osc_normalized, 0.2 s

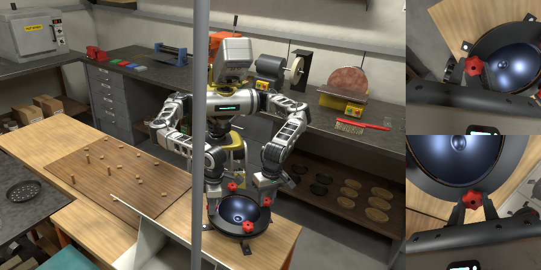R 572 -146 100, 0 0 -100, 100 -5 0, 33. L 566 53 101, 0 0 -100, 20 -98 0, 33. Base. Camera 1298 -297 823, -85 13 -51, 14 99 3

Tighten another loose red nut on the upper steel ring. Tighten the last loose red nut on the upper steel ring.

[-0.001, -0.003, -0.001, -0.001, 0.002, -0.687, 1.00, -0.001, 0.002, -0.001, -0.001, 0.008, -0.688, 1.00, 0.000, 0.000, 0.000]
